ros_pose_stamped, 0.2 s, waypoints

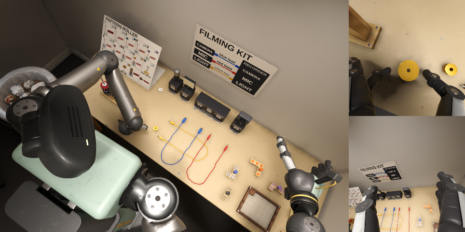R 399 -537 600, 92 9 -39, 2 -98 -20, 126, tips 0 -75 145, 23 74 147, 0 74 147, -23 74 147. L 372 115 38, 43 16 -89, 20 -98 -7, 68, tips 0 44 142, 23 -99 132, 0 -42 144, -23 -103 129. Base. Camera 64 -264 1217, 36 17 -92, 52 -86 4
right_pose: {position: {x: 0.3993, y: -0.5365, z: 0.6000}, orientation: {x: -0.832, y: 0.047, z: -0.545, w: 0.087}}
right_gripper: {position: 0.1261}
right_thumb: {thumb_x: 0.0000, thumb_y: -0.0753, thumb_z: 0.1451}
right_index: {index_x: 0.0230, index_y: 0.0736, index_z: 0.1467}
right_middle: {middle_x: 0.0000, middle_y: 0.0736, middle_z: 0.1467}
right_ring: {ring_x: -0.0230, ring_y: 0.0736, ring_z: 0.1467}
left_pose: {position: {x: 0.3717, y: 0.1148, z: 0.0379}, orientation: {x: -0.968, y: -0.090, z: -0.226, w: 0.059}}
left_gripper: {position: 0.0677}
left_thumb: {thumb_x: 0.0000, thumb_y: 0.0436, thumb_z: 0.1421}
left_index: {index_x: 0.0230, index_y: -0.0994, index_z: 0.1320}
left_middle: {middle_x: 0.0000, middle_y: -0.0418, middle_z: 0.1435}
left_ring: {ring_x: -0.0230, ring_y: -0.1026, ring_z: 0.1291}
base: {forward: 0.0000, left: 0.0000, turn_left: 0.000}

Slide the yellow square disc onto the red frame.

right_pose: {position: {x: 0.3991, y: -0.5364, z: 0.6001}, orientation: {x: -0.832, y: 0.047, z: -0.546, w: 0.087}}
left_pose: {position: {x: 0.3735, y: 0.1152, z: 0.0264}, orientation: {x: -0.968, y: -0.090, z: -0.226, w: 0.060}}
left_gripper: {position: 0.0667}
left_thumb: {thumb_x: 0.0000, thumb_y: 0.0426, thumb_z: 0.1407}
left_index: {index_x: 0.0230, index_y: -0.1023, index_z: 0.1292}
left_middle: {middle_x: 0.0000, middle_y: -0.0408, middle_z: 0.1426}
left_ring: {ring_x: -0.0230, ring_y: -0.1030, ring_z: 0.1293}
base: {forward: -0.0001, left: 0.0000, turn_left: 0.000}
